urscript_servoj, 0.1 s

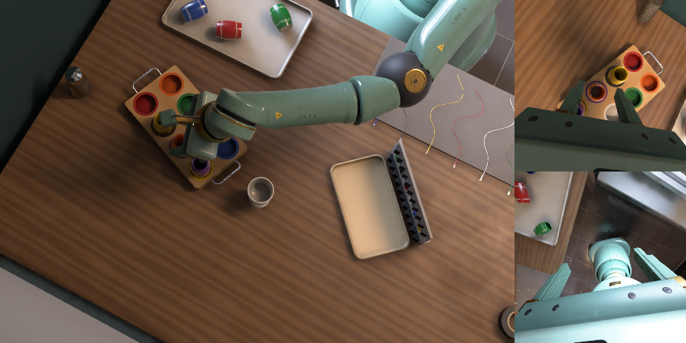R joints 131 11 -94 101 -96 104 -124, 412 17 230, 0 0 -100, 0 -100 0, 110. L joints 82 46 -51 52 99 -83 3, 710 445 80, 47 -17 -87, -33 -94 0, 52. Torso joints 224. Camera 680 843 1324, -8 -24 -97, -99 16 4
servoj([2.2802, 0.1870, -1.6370, 1.7697, -1.6772, 1.8230, -2.1627]) # right
rq_move(0) # right
servoj([1.4268, 0.8031, -0.8984, 0.9149, 1.7199, -1.4493, 0.0508]) # left
rq_move(135) # left
set_torso([0.224])

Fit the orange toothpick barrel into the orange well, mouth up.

servoj([1.4210, 0.8029, -0.8985, 0.9162, 1.7156, -1.4417, 0.0496]) # left
